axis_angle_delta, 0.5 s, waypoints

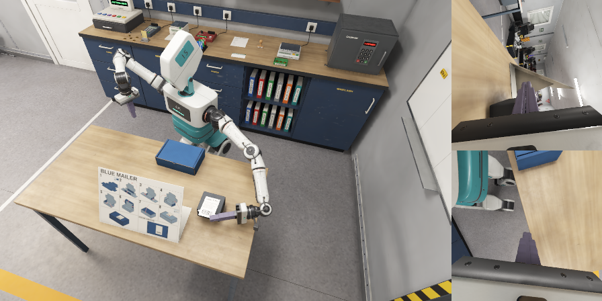R 340 -199 982, 0 0 -100, 100 -1 0, 0. L 493 594 887, 75 -66 -7, 5 -5 100, 0. Base. Camera 865 950 1952, -52 -41 -75, -64 76 3

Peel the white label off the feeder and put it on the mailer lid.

right position: 0.0 0.0 0.0; gripper: 0.1
left position: -1.1 -0.3 6.0; rotation: -0.30 0.02 0.95 0.1
